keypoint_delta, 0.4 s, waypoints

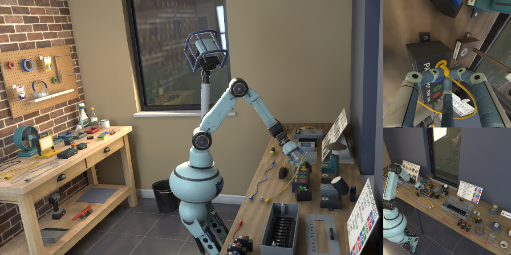R 566 812 1980, 48 75 -46, 52 -67 -54, 11, tips 0 -17 147, 10 8 144, -9 7 144. Base. Camera 908, -3 26 97, 100 10 0

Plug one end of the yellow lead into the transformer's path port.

R500512501504494495493509507t500499500i491494495m510494494
